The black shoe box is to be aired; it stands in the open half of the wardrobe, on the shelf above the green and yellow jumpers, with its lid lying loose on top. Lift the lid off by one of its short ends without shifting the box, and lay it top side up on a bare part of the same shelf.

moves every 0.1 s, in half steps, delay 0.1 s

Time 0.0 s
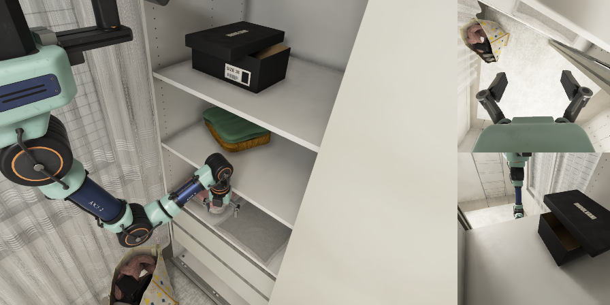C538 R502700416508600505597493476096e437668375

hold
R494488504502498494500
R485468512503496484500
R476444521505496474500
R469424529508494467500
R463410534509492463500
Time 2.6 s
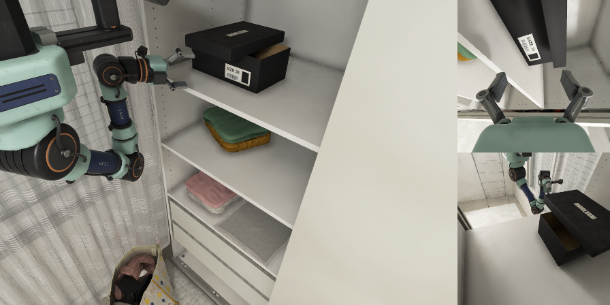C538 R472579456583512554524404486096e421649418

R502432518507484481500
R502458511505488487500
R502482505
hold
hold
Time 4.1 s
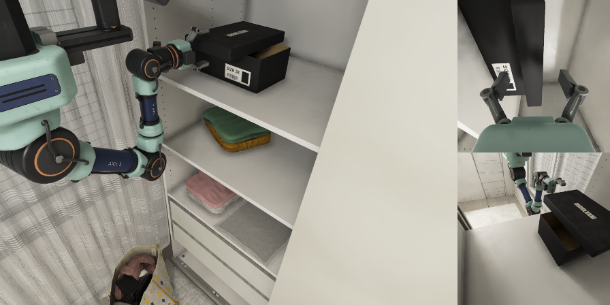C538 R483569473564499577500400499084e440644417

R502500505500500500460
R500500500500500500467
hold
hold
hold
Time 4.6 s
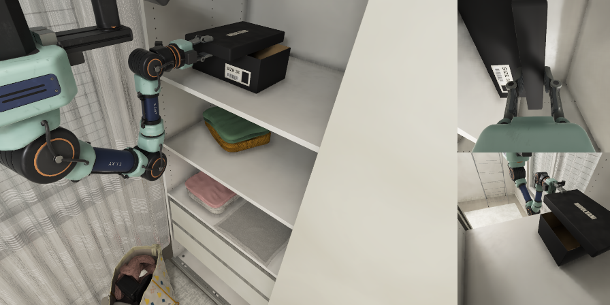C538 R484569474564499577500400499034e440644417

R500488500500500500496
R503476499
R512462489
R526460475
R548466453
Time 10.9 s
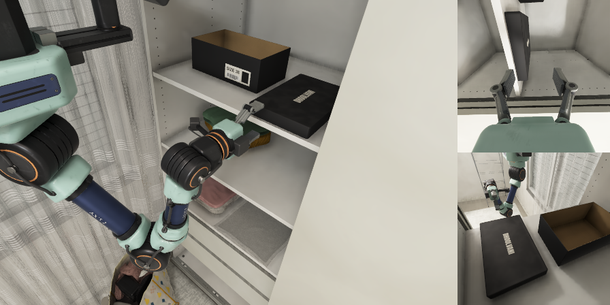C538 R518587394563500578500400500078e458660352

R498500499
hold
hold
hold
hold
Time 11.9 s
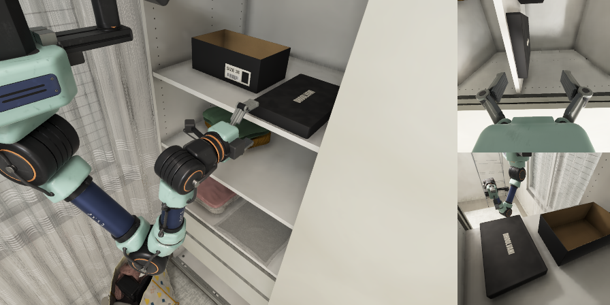C538 R516586392563500578500400500096e458660350

hold
hold
hold
hold
hold
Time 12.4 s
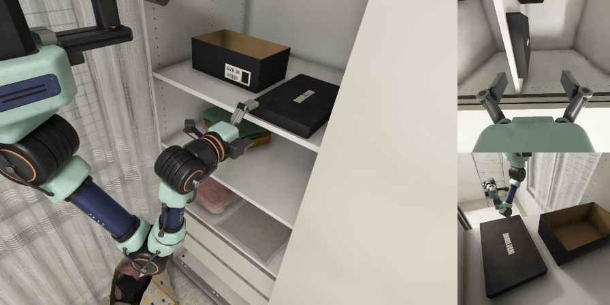C538 R516586392563500578500400500096e458660350

done
